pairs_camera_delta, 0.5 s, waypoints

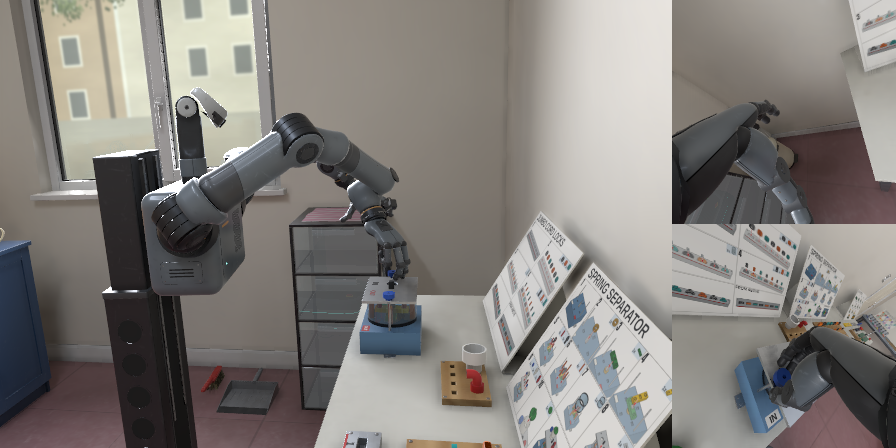R 147 120 1382, 5 98 20, 47 15 -87, 34, tips 17 21 124, 26 71 125, 6 72 125, -13 40 67. L 97 -15 1715, 5 97 22, -94 12 -33, 96, tips 17 32 109, 31 -126 110, 6 -127 111, -20 -126 107. Base. Camera 573, -5 -98 -22

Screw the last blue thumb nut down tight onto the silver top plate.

R: position x=-2 y=+0 z=+2 rotation rx=-2.6 ry=-58.5 rz=-12.4 grip=-1 thumb thumb_x=+0 thumb_y=-1 thumb_z=+0 index index_x=+0 index_y=+0 index_z=+0 middle middle_x=+0 middle_y=+0 middle_z=+0 ring ring_x=+0 ring_y=+0 ring_z=+0 | L: position x=+1 y=+0 z=+0 rotation rx=+0.2 ry=+0.6 rz=+0.1 thumb thumb_x=+0 thumb_y=+0 thumb_z=+0 index index_x=+0 index_y=+0 index_z=+0 middle middle_x=+0 middle_y=+0 middle_z=+0 ring ring_x=+0 ring_y=+0 ring_z=+0 | base forward=+0 left=+0 turn_left=+0.0
